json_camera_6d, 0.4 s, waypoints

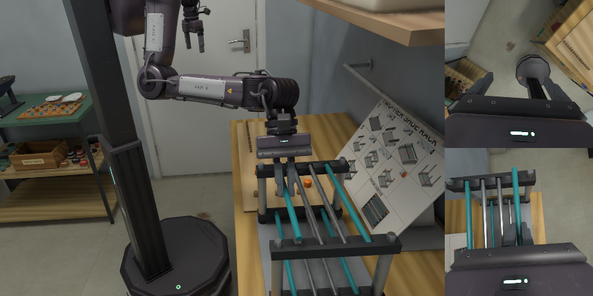R 135 92 667, 7 100 1, -100 7 4, 11. L -124 -457 1426, 8 87 49, 56 37 -74, 110. Base. Camera 634, -8 -87 -49
{"right": {"position": [0.135, 0.092, 0.667], "rotation": [-0.036, 0.017, -0.999, -0.997, 0.071, 0.037], "gripper": 0.011}, "left": {"position": [-0.124, -0.457, 1.426], "rotation": [0.825, -0.333, 0.457, 0.560, 0.372, -0.740], "gripper": 0.110}, "base": [0.000, 0.000, 0.000]}

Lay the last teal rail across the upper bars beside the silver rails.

{"right": {"position": [0.137, 0.092, 0.670], "rotation": [-0.028, 0.017, -0.999, -0.997, 0.078, 0.029], "gripper": 0.007}, "left": {"position": [-0.125, -0.457, 1.427], "rotation": [0.825, -0.333, 0.457, 0.560, 0.371, -0.741], "gripper": 0.110}, "base": [0.000, 0.000, 0.000]}
